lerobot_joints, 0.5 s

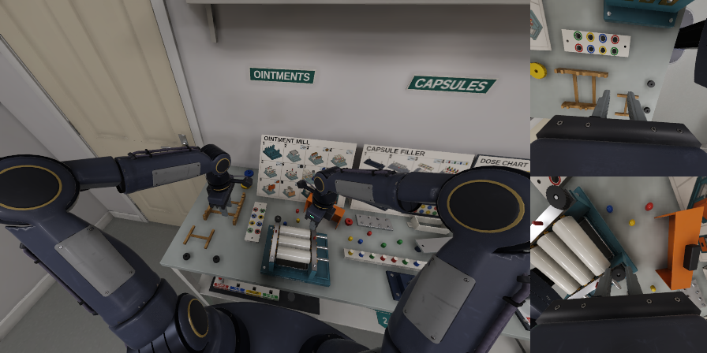R joints -19 33 0 102 -23 54 -26, 444 -98 121, 0 0 -100, 86 -50 0, 24. L joints 36 22 53 108 -40 70 -57, 412 222 175, 0 0 -100, -100 0 0, 31. Torso joints 589. Base. Camera 54 16 707, 71 13 -69, 18 -98 0
{"right_j1.pos": -19.3, "right_j2.pos": 33.0, "right_j3.pos": -0.4, "right_j4.pos": 102.0, "right_j5.pos": -23.2, "right_j6.pos": 54.1, "right_j7.pos": -25.6, "right_grip.pos": 22, "left_j1.pos": 36.5, "left_j2.pos": 22.5, "left_j3.pos": 52.8, "left_j4.pos": 107.7, "left_j5.pos": -40.2, "left_j6.pos": 69.5, "left_j7.pos": -56.7, "left_grip.pos": 28, "t1.pos": 589.2, "forward.pos": 0.0, "left.pos": 0.0, "turn_left.pos": 0.0}

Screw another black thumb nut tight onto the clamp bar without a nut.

{"right_j1.pos": -31.3, "right_j2.pos": 33.9, "right_j3.pos": -16.4, "right_j4.pos": 102.0, "right_j5.pos": -12.6, "right_j6.pos": 51.8, "right_j7.pos": 30.6, "right_grip.pos": 0, "left_j1.pos": 36.5, "left_j2.pos": 22.5, "left_j3.pos": 52.8, "left_j4.pos": 107.7, "left_j5.pos": -40.2, "left_j6.pos": 69.5, "left_j7.pos": -56.6, "left_grip.pos": 28, "t1.pos": 589.4, "forward.pos": 0.0, "left.pos": 0.1, "turn_left.pos": 0.0}
